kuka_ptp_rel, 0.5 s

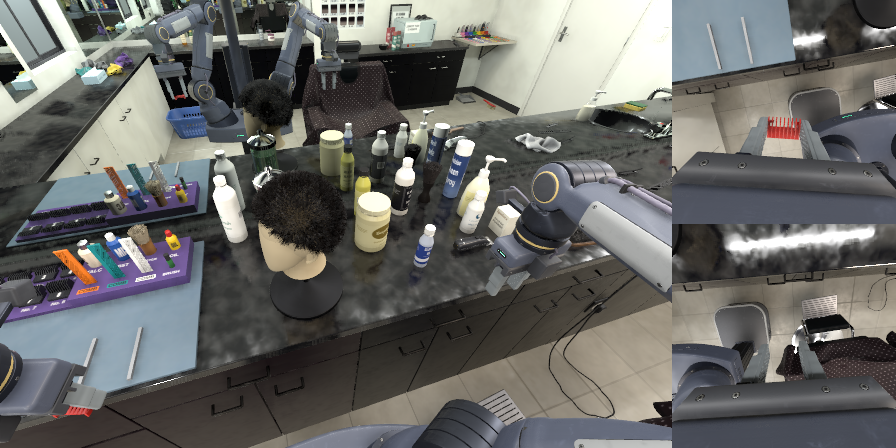R joints -22 -19 -38 107 -31 84 -13, 260 -419 241, 1 1 -100, 0 -100 -1, 39. L joints -115 39 -144 120 13 75 -50, 264 268 263, 17 -4 -99, -26 -97 0, 43. Torso joints 582. Base. Camera 50 -27 683, 71 -21 -67, -29 -96 0

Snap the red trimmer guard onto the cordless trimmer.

R: PTP_REL {A1 0.00, A2 -0.01, A3 0.05, A4 0.02, A5 -0.01, A6 0.01, A7 0.05}
L: GRIP(37.6)
SET_base({forward -5.1, left -28.7, turn_left -0.04})
